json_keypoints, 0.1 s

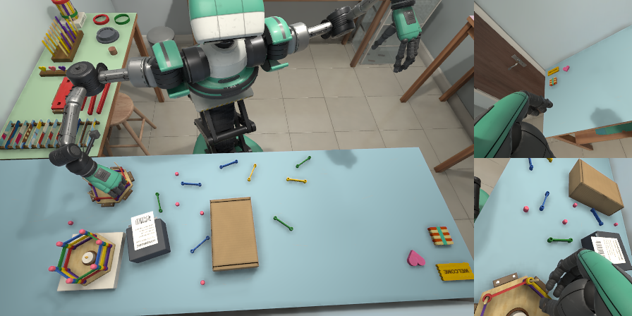R 310 -526 89, -18 -19 -97, 63 73 -26, 8, tips 17 29 125, 21 54 120, 3 52 120, -12 57 120, -28 68 110. L 359 458 400, 1 0 -100, -100 0 -1, 96, tips 15 12 123, 21 -106 124, 4 -106 125, -13 -107 122, -28 -104 102. Base. Camera 790 -248 912, -44 19 -88, 37 93 1
{"right": {"points": [331.3, -503.2, 204.6, 301.0, -536.1, 92.4, 318.7, -515.4, 85.0], "thumb": [17.0, 29.4, 125.3], "index": [20.6, 53.8, 120.0], "middle": [2.9, 51.6, 120.1], "ring": [-12.1, 56.5, 119.6], "little": [-27.6, 67.7, 109.6]}, "left": {"points": [358.0, 458.0, 519.9, 301.3, 457.8, 399.3, 417.2, 457.7, 400.5], "thumb": [15.1, 12.0, 123.1], "index": [21.1, -105.7, 124.2], "middle": [4.0, -106.2, 125.3], "ring": [-12.5, -106.9, 121.6], "little": [-28.1, -104.4, 102.2]}, "base": [0.0, 0.0, 0.000]}

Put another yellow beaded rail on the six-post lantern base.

{"right": {"points": [337.5, -490.5, 231.4, 305.2, -525.8, 119.9, 327.4, -499.8, 110.8], "thumb": [15.4, 29.9, 124.8], "index": [20.6, 61.0, 124.2], "middle": [2.9, 60.3, 124.2], "ring": [-12.1, 61.7, 120.6], "little": [-27.5, 66.2, 109.6]}, "left": {"points": [358.1, 458.2, 519.7, 301.4, 458.0, 399.1, 417.4, 457.9, 400.3]}, "base": [0.1, 0.0, 0.000]}
